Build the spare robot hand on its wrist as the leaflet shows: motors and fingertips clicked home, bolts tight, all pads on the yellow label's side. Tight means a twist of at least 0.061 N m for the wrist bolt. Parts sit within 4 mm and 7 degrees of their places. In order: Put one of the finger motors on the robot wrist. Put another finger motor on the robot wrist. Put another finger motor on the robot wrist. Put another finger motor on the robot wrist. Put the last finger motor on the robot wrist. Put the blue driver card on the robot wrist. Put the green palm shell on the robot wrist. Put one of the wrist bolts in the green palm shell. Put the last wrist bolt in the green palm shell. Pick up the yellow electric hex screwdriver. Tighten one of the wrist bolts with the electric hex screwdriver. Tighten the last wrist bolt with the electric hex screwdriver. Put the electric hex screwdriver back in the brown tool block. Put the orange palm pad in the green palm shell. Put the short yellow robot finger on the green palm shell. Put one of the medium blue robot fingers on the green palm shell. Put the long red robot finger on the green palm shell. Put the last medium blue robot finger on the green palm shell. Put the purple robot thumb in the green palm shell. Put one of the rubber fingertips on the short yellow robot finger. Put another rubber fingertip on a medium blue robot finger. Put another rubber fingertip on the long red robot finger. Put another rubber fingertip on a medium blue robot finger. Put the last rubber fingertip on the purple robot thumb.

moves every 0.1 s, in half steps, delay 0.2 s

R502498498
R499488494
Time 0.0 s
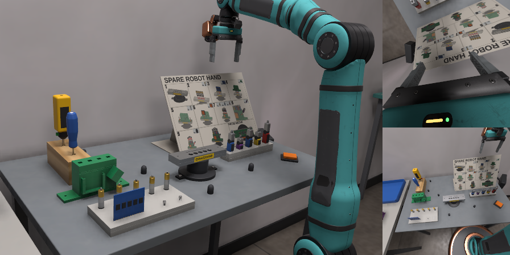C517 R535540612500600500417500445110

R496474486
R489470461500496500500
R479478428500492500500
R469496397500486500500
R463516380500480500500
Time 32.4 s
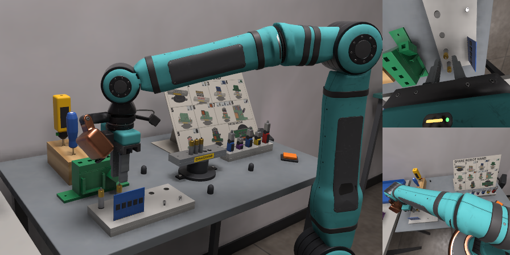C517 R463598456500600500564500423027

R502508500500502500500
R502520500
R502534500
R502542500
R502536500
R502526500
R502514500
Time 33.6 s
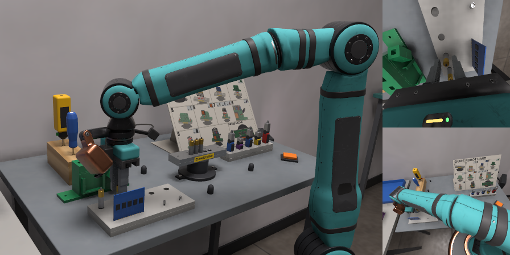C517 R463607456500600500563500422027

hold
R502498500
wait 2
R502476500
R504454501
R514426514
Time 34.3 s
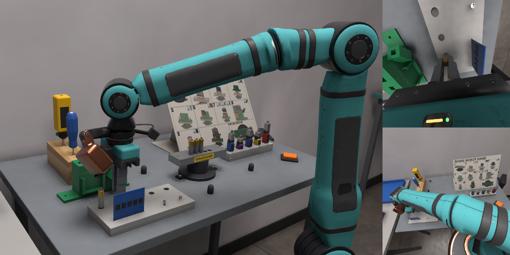C517 R463607456500600500563500422012

R528412531
R549410554
R566418574
R578432589
R583442596502500500500
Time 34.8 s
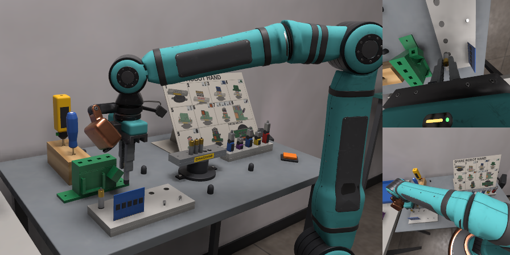C517 R469590463500600499563499422012

R585450600
R587454602
R587456602
R590458604
R588460604
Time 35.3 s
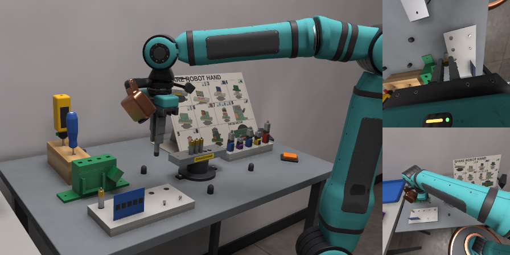C517 R487580484500600499563500422012

R588460604
R590464604
R590468604
R590480604
R583496598
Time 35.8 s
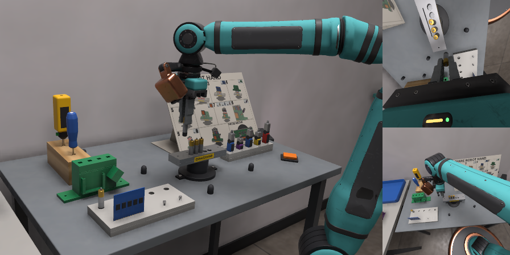C517 R505572506499600499563500422012

R566524578
R547550554
R526576529
R512588513
R504578503
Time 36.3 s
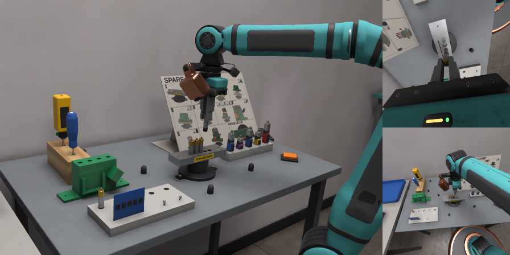C517 R518578521500600500563500422012

R502556500
R502530498
hold
hold
hold
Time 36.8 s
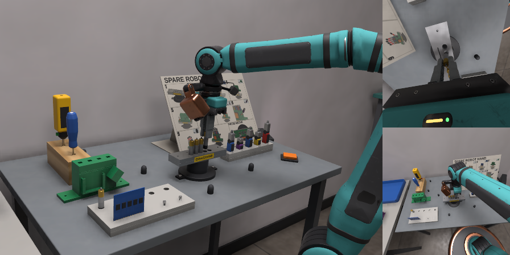C517 R518590522500600500563500422012

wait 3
R502500500
hold
R502504500498500502500
R500506498
R500512498
R500516498
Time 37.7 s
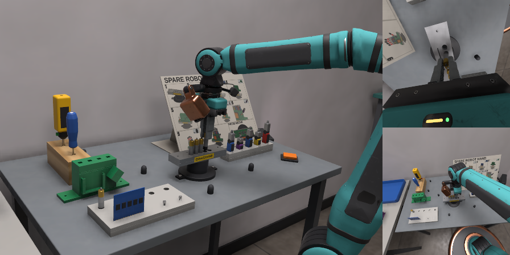C517 R518590522499600499563500422012

R502520500
R502522500
R502522500
R502518498
R502516500
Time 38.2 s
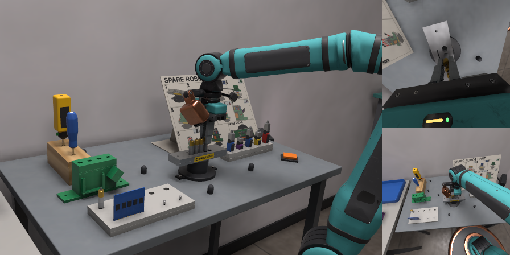C517 R518594522499600499563500422013

R502514500
R502504500
R502494500
R502490500
hold
hold
hold
R502490500502500500515
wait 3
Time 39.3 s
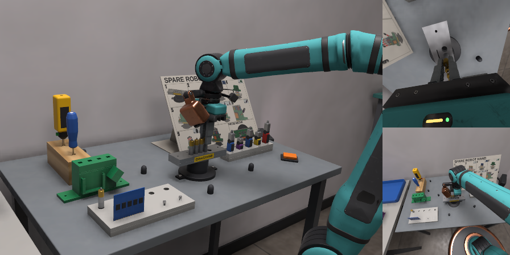C517 R518594522499600500563500422027

R502500498
hold
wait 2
R500476498
R499454496
R490432487
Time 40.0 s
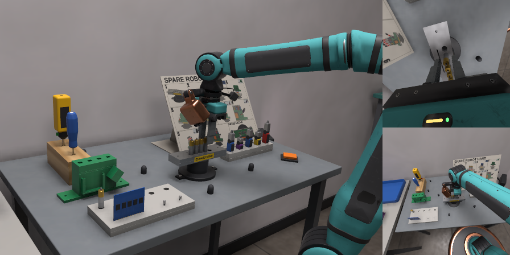C517 R518593522499600500563500422027

R478428472
R453440444
R431458418
R414480398
R408496391
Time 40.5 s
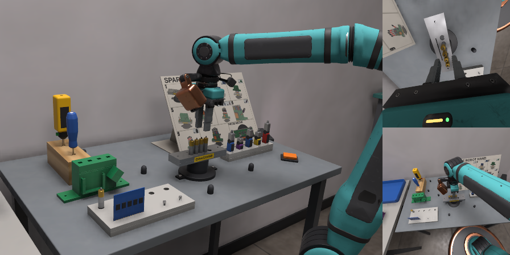C517 R511580514499600500563501422027

R405508389
R405516389498500500500
R407518387
R407520387
R407520387
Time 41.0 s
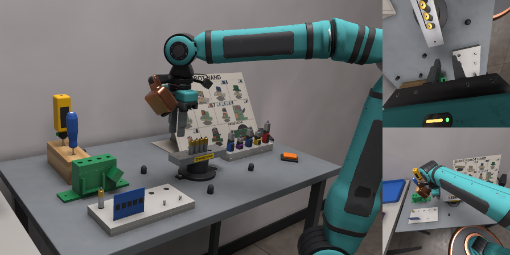C517 R491581492500600501563500422027

R407520389
R405520389
R408520391
R408524391
R410530392
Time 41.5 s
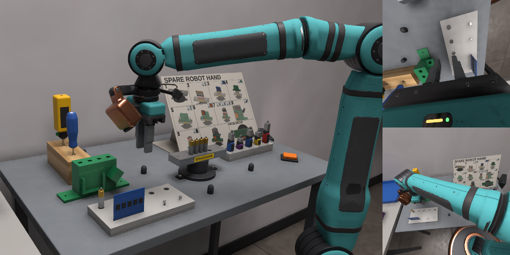C517 R472586469500600500563500422027

R419542403
R431550418
R455550443
R474542467
R490526487
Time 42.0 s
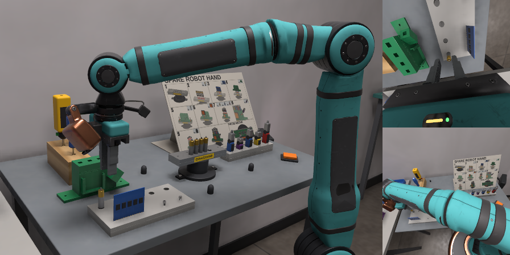C517 R455595450500600500563500422027

hold
R502502498500500500500
hold
hold
hold
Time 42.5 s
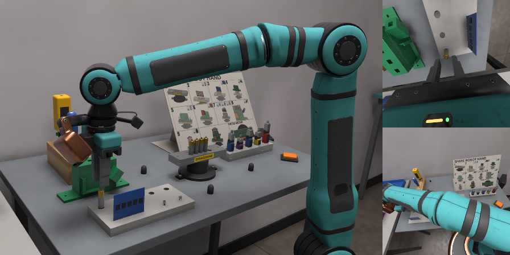C517 R454598448500600500563500422027

hold
R502508500
R502518500
R502534500
R504540499
R504538499
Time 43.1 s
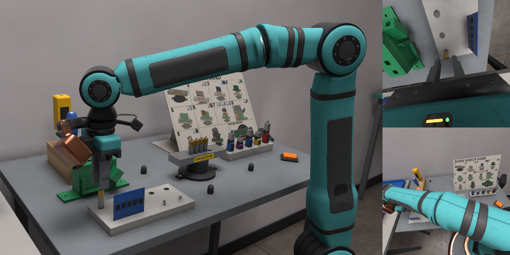C517 R454601448500600500563500422027

R504526499
R502512500
R502504500
hold
R502498500500500500472
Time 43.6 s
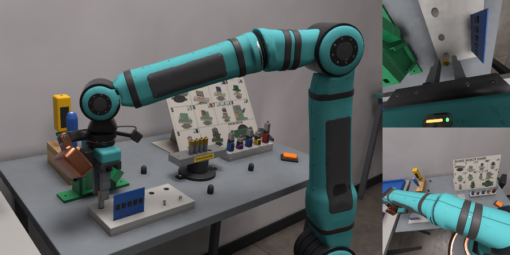C517 R454607448500600500563500422027

hold
hold
hold
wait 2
R504476499
R504454501
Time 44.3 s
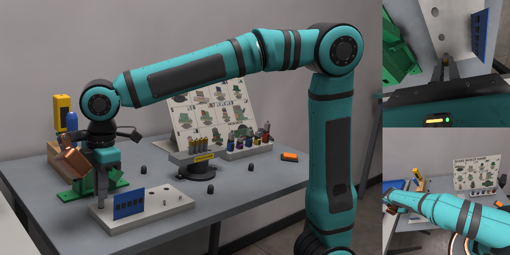C517 R454607448500600500563500422012

R516426514
R532410532
R554412558
R572420578
R584436592
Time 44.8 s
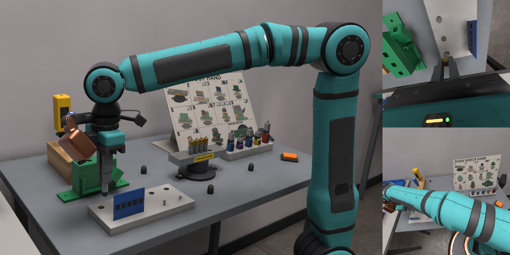C517 R458593453500600500563500422012

R589446600
R593456601
R594460603
R596464603
R594464605
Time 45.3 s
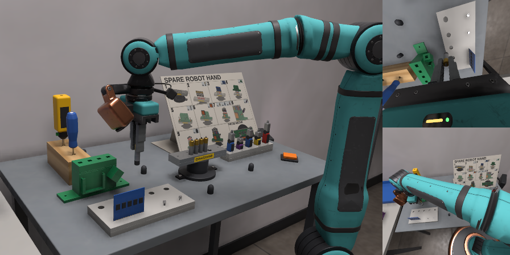C517 R476582473500600499563500422012

R596464605
R596464605
R596464603
R596464605
R594468605502500500500
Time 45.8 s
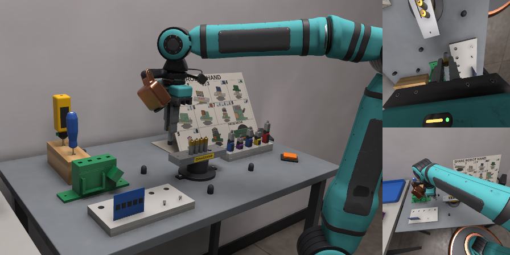C517 R495575495500600499563499422012

R596472605
R594484605
R591496601
R575524583
R556550559
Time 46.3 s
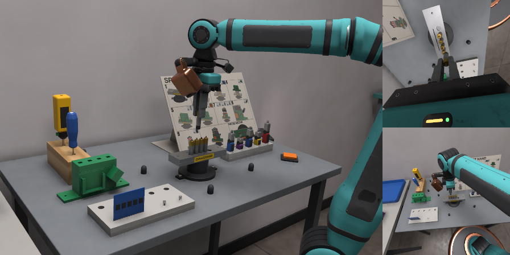C517 R514571517499600499563500422012

R530578532
R514592514
R504580503
R502558500
R502530498
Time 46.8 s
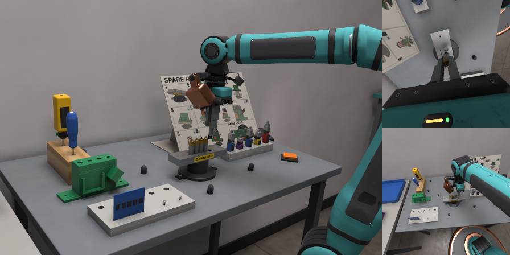C517 R521585525500600500563500422012

hold
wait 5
R502500500
R502502500
R502504500
R502506500
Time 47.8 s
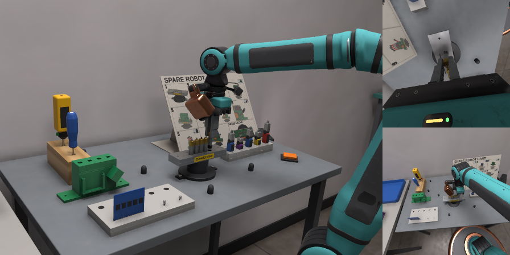C517 R522590525500600500563500422012

R502512498
R502516498
R500520498
R500522500
R500522500
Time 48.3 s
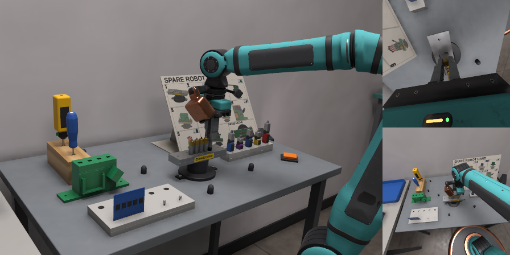C517 R522592525500600500563500422013

R502518498
R502516500
hold
R502504500
R502494500
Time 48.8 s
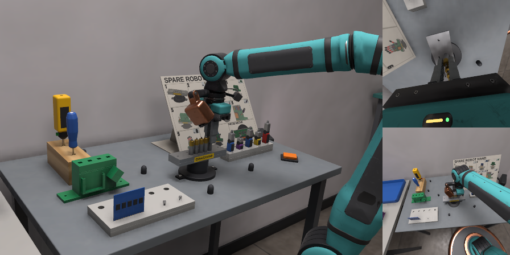C517 R521594525500600500563500422012

R502492500
hold
hold
hold
R502492500500500500515
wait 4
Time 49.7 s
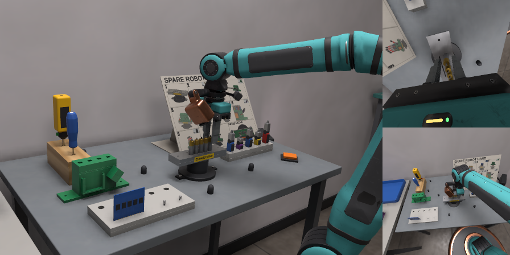C517 R522593525500600500563500422027

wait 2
R502476498
R499454496
R494432485
R484426466
R464436436
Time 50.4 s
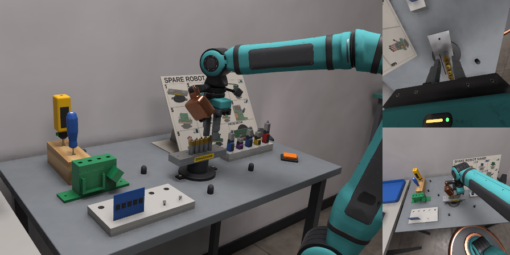C517 R521588524500600500563500422027

R448454406
R435476385
R430490376
R428502374
R427510372498500500492
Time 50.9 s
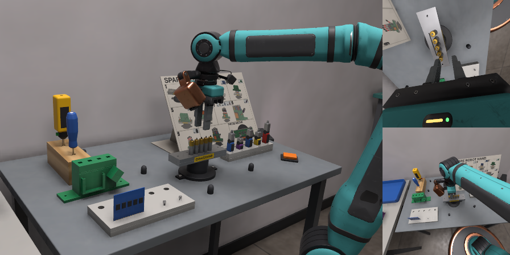C517 R511579506500600501563500422027

R427512372
R427514372
R427514372
R427514372
R427514372
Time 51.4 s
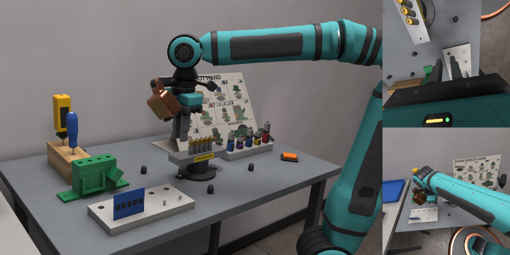C517 R495581480501600501563500422019

R428516374
R428520374
R430528378
R438538389
R448546406
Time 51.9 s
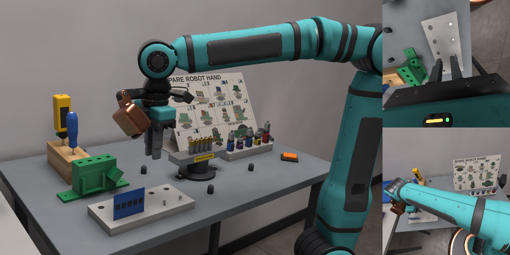C517 R480585454501600501563500422019

R465546434
R481542462
R494526485
hold
hold
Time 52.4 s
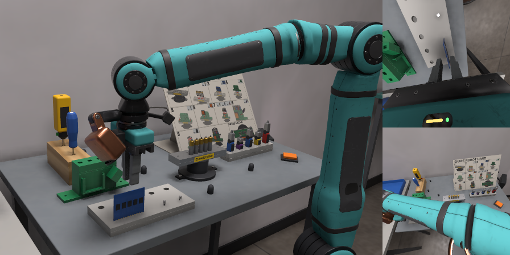C517 R472594441500600500563500422019

R502500500
hold
hold
hold
R502512498
R502528498
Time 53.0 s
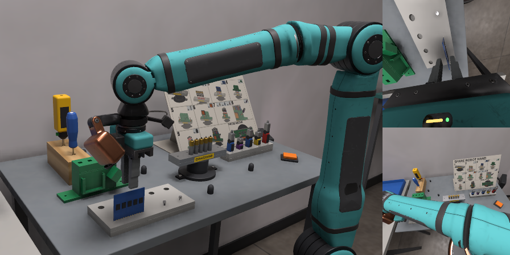C517 R472594440500600500563500422019

R502538498
R502534500
R504522499
hold
hold
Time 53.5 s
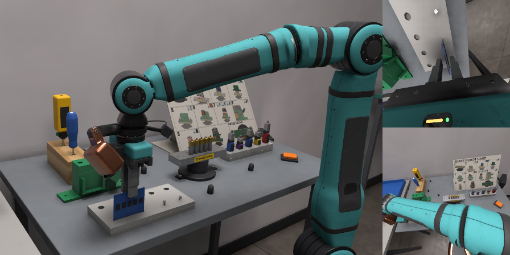C517 R472601440500600500563500422019

hold
R502496500500500502480
hold
hold
hold
hold
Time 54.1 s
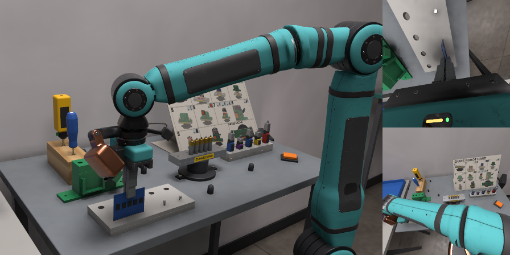C517 R472601440499600500563500422001

hold
R502478500
R504456501
R510428515
R518412534
R532408560
R543414583
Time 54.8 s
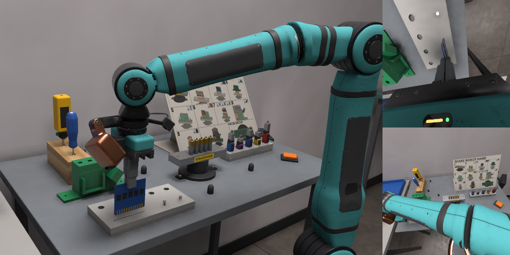C517 R473592442499600500563500422001

R551426600
R554436608
R556444612
R559448616
R559452617
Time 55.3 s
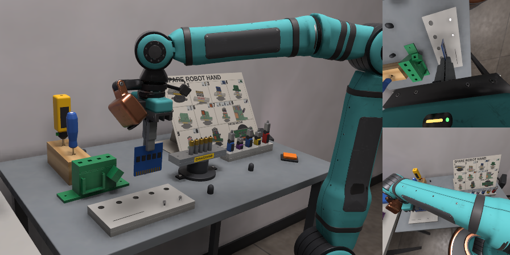C517 R482577463499600499563500422001

R559452617
R559456617
R559458617
R560466621
R560474621
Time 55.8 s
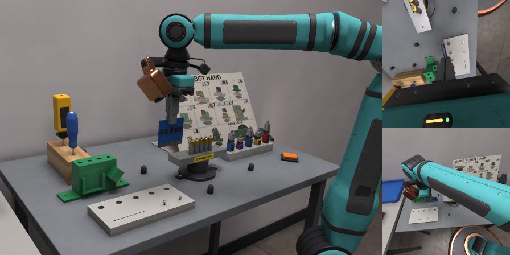C517 R494567487499600499563500422001

R560490623
R560506621
R555536612
R549562599
R535584572
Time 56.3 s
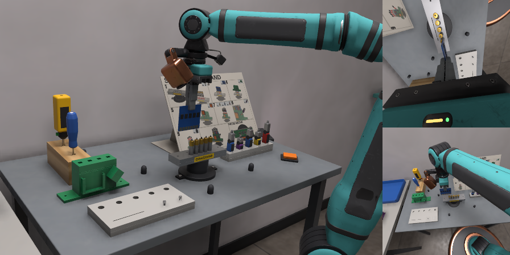C517 R506566512499600499563500422001

R524590547
R513578523
R507556509
R504530501
R502512500
